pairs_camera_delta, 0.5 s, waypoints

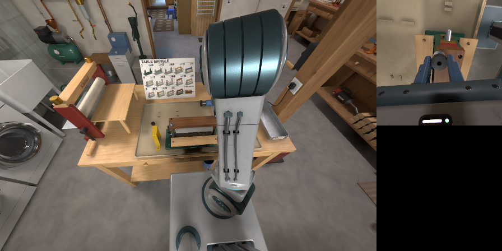R 156 -70 684, 0 58 81, 24 79 -57, 28. Base. Camera 741, 0 -59 -81

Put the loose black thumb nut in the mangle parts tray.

position x=+0 y=-5 z=-9 rotation rx=+0.0 ry=+0.0 rz=+0.1 grip=-28 | base forward=+0 left=+0 turn_left=+0.0
